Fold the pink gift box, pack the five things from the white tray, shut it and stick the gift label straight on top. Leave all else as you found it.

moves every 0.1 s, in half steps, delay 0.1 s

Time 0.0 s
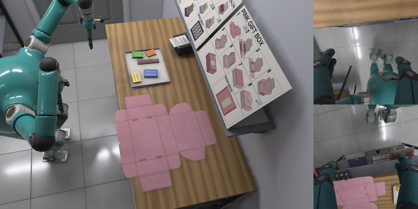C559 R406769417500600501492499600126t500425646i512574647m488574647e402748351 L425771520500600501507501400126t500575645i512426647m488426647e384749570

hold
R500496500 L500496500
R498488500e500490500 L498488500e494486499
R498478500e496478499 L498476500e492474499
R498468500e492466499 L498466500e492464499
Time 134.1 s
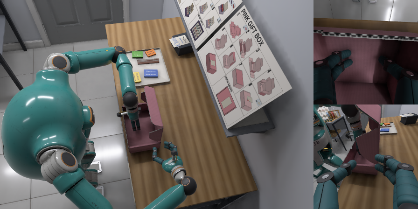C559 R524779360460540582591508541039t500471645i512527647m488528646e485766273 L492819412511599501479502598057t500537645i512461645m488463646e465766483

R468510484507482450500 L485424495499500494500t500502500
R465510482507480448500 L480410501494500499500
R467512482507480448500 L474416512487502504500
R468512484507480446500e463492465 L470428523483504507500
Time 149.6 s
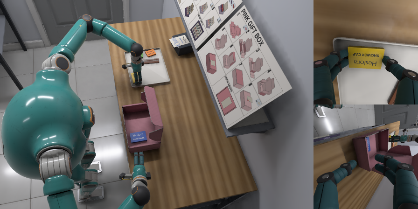C559 R500788347494562579496421561039t500471645i512527647m488528646e450767250 L490819489500600499473501596070t500544645i512457647m488456647e423747518

L499448496
L494436489
L483434467500504500500
L468438436500506500500
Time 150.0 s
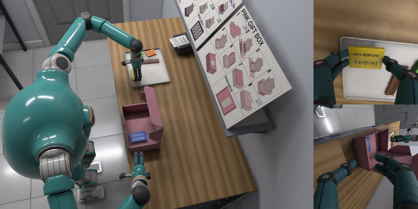C559 R500788347494562579496421561039t500471645i512527647m488528646e450767250 L489809488500600500473500596069t500544645i512458647m488458646e422743519

L463448410496504499500
L467462395492504499500
L471474385488504500500
L476482378484504499500e547510484
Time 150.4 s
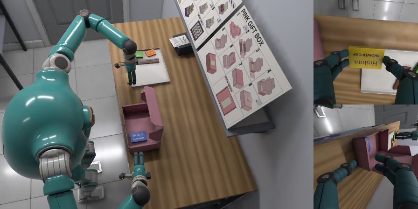C559 R500788347494562579496421561039t500471645i512527647m488528646e450767250 L482798469501600497477503597069t500544645i512458647m488458646e423740518

L483486377484502497500
L490490383488502498500
L501496391494502497500
L510500396501500496500
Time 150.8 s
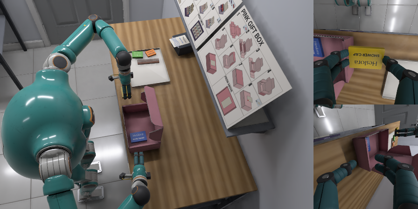C559 R500788347494562578496421562039t500471645i512527647m488528646e450767250 L478794443503599487479513597069t500544645i512458647m488458646e437744513

L515502401507500495500
L523502404512500492500
L530502410514500488500
L537504413518500487500
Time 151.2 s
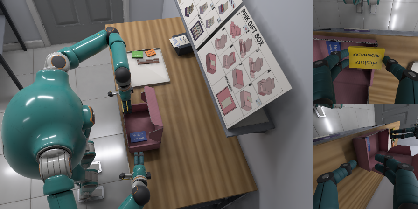C559 R500788347494562578496421562039t500471645i512527647m488528646e450767250 L481795420507599492479509597069t500544645i512458647m488458646e459748496

L530504434516500491500
L514502468509500495500
hold
hold
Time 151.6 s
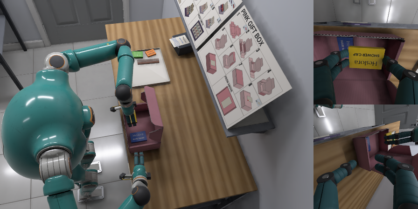C559 R500788346494562579496421562039t500471645i512527647m488528646e450767250 L487795407513599503480499598069t500544645i512458647m488458646e472747479

L500500502498500500500
L508516501497500504500
L519546505496500510500
L521566510498500514500
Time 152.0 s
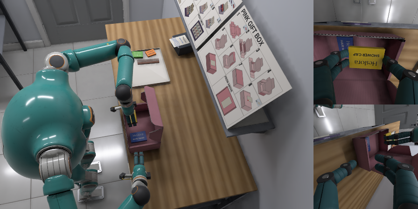C559 R500788347494562579496421561039t500471645i512527647m488528646e450767250 L488797407513599502480500598069t500544645i512458647m488458646e471748479

L513568506498500512500
L508562501498500510500
L502560498496500510500
L502546500497500506500
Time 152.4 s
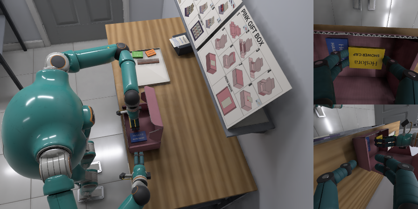C559 R500788347494562579496421562039t500471645i512527647m488528646e450767250 L491811408503600501479500598069t500544645i512458647m488458646e470757480

L500522502500500502500
hold
hold
hold
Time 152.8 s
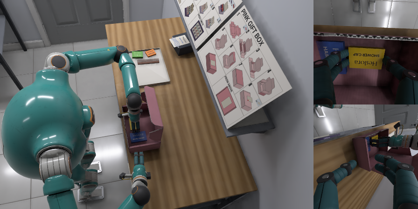C559 R500788347494562579496421562039t500471645i512527647m488528646e450767250 L491817409500600500479500598069t500544645i512458647m488458646e469760480

Lt500494500i500505500m500504500
Lt500501500i500500501m500500501
Lt500501500i500498500m500498500
Lt500503500i500497500m500497500
Lt500503500i500496500m500496500
Lt500505500i500495500m500495500
Lt500503500
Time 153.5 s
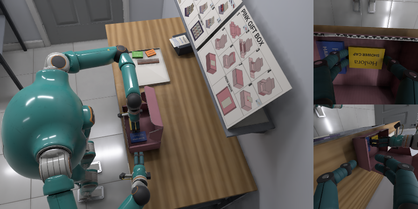C559 R500788347494562579496421562039t500471645i512527647m488528646e450767250 L491817409500600500479500598076t500548646i512455647m488455647e469760480

hold
L500480500500500498500
L498444500501500492500
L492418497502500486500e512446502
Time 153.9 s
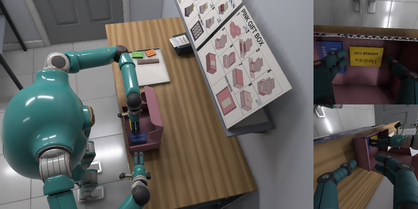C559 R500788347494562579496421562039t500471645i512527647m488528646e450767250 L491815409501600500479500598082t500550646i512451647m488451647e469759480

L483410495505500485500
L475426504502498488500
L470454519497496493500
L466478555491494505500
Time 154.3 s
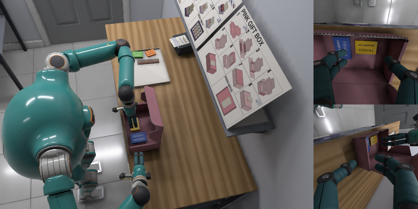C559 R500788347494562579496421561039t500471645i512527647m488528646e450767250 L488797408511599502479501598082t500550646i512451647m488451647e471748481

L462490601482488513500
L463498630477484514500
L470500637482482513500
L480500628490478508500
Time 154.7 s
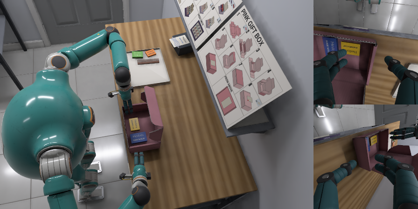C559 R500788347494562579496421561039t500471645i512527647m488528646e450767250 L480794428506599490470511595082t500550646i512451647m488451647e452747503

L488500616497476506500
L493502610500474502500
L494504606500472502500
L494504606500468502500
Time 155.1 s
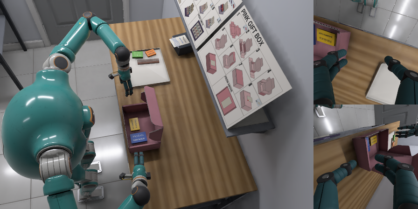C559 R500788347494562579496421561039t500471645i512527647m488528646e450767250 L476795454504599486454514587082t500550646i512451647m488451647e424740518

L498504605502466500500
L500504604502462500500
L501506602502458500500
L503508602504456499500
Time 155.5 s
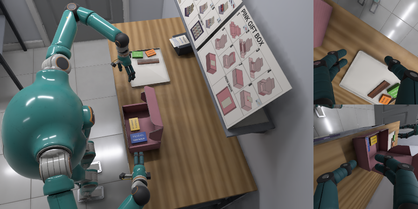C559 R500788347494562579496421561039t500471645i512527647m488528646e450767250 L476795478507599487432514572082t500550646i512451647m488451647e407731520

L507508601507454497500
L509508599507450497500
L514510596507446495500
L518512594509442493500
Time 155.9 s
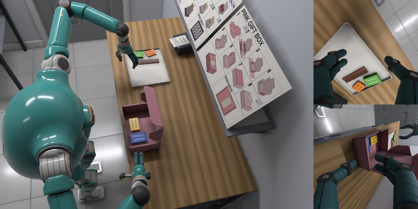C559 R500788347494562579496421561039t500471645i512527647m488528646e450767250 L477797500511599494411513545082t500550646i512451647m488451647e399725520

L524512594513440494500
L529514592515440494500
L535516589515438493500e526522504
L529512568514450492500
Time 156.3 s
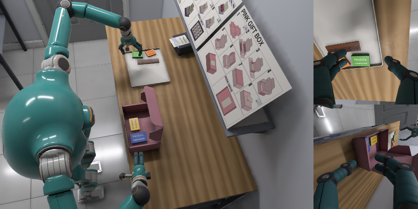C559 R500788347494562579496421562039t500471645i512527647m488528646e450767250 L482800522516598508401516502082t500550646i512451647m488451647e400727520

L515504531509476495500
hold
hold
hold
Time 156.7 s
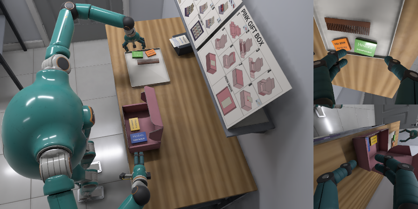C559 R500788347494562579496421562039t500471645i512527647m488528646e450767250 L486801531516597517404519481082t500550646i512451647m488451647e404730520

L513522506487510514500t500499500i500501500m500501500
L524544514475520526500
L523554510476518524500
L513546504483512515500
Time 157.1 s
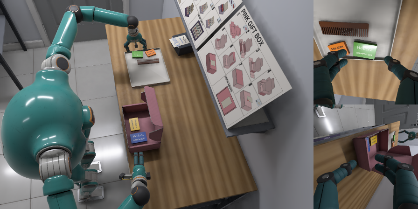C559 R499788347494562579496421562039t500471645i512527647m488528646e450767250 L488806532507599508401508487081t500550646i512451647m488451647e411737521

L504540501493506507500
L500536500
L500534502
L500528502
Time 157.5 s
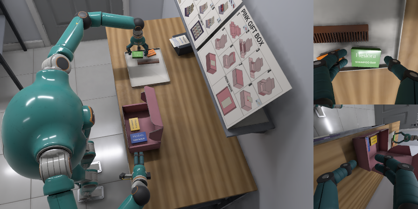C559 R500788347494562579496421561039t500471645i512527647m488528646e450767250 L490815533500600500400500492081t500549646i512452647m488452647e418744520

L500516500
hold
hold
hold
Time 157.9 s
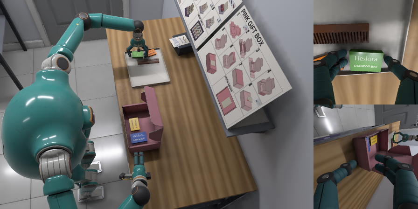C559 R500788347494562579496421561039t500471645i512527647m488528646e450767250 L490819533501600500400501492080t500549646i512452647m488452647e418745519

Lt500492500i500508500m500508500
Lt500489500i500512500m500512500
Lt500490500m500512500
Lt500492500i500510500m500505500
Lt500498500i500501500m500501500
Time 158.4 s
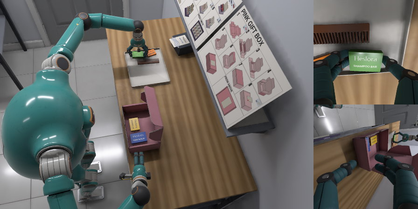C559 R500788347494562579496421561039t500471645i512527647m488528646e450767250 L490819533501600500400501492067t500542646i512458647m488458647e418745520

Lt500494499i500504499m500504499
Lt500489498i500508499m500508499
Lm500509499
Lt500489498i500511499m500511499
Lt500489499
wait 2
L498478500
L498454500500502502500
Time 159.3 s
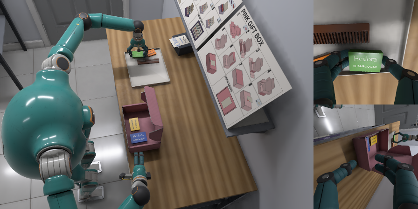C559 R500788347494562579496421561039t500471645i512527647m488528646e450767250 L490819533501600500400501492065t500541645i512458646m488459646e418745520

L497442495500508500500
L488446488502520498500
L473448471505548497500
L457452454507574497500
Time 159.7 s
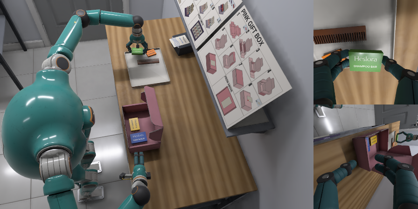C559 R500788347494562579496421561039t500471645i512527647m488528646e450767250 L489808531501600501400501500065t500541645i512459646m488459646e415740520

L460462440505572497500
L469474430500560498500
L480482415498550500500
L484486402496546501500
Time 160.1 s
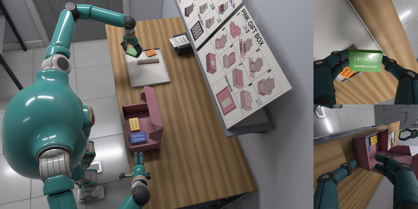C559 R499788347494562579496421561039t500471645i512527647m488528646e450767250 L481800519505600503413503549065t500541645i512459646m488459646e404731520

L487486386492542501500
L488486372490540500500e514500498
L491488364490538498500e528510501
L494490361490536498500e549526498
